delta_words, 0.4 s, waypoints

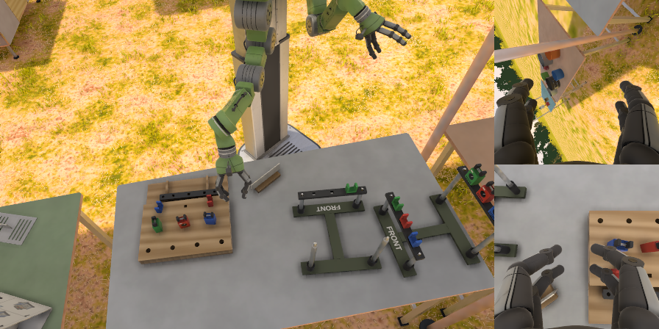R -127 994 580, 7 86 -50, -99 0 -13, 43, tips 18 -30 146, 18 30 147, -18 29 146, -18 -29 146. L 477 826 1104, 68 63 -38, -41 75 52, 126, tips 18 74 147, 18 -74 147, -18 -74 147, -18 74 147. Base. Camera 1139, -7 81 58, 100 9 0

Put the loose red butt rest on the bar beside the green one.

R left 107 down 44 away 31 tipnear 2 close 1i500500500m500500500r500500500 L right 0 B500500500
